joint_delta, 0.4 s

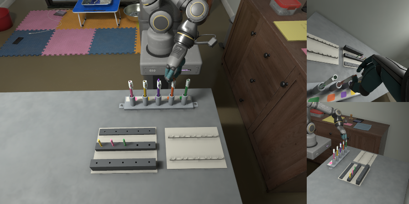R joints -84 -29 -52 138 -72 68 107, 385 29 147, 8 -6 -100, 77 -63 10, 7, tips 15 25 90, 15 53 92, 5 36 61. Torso joints 527. Base. Camera 839 -30 602, -62 -1 -79, 0 100 -2

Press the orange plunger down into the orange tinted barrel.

R499504498504499494506499t500500500i500501500m500500502 B500500500
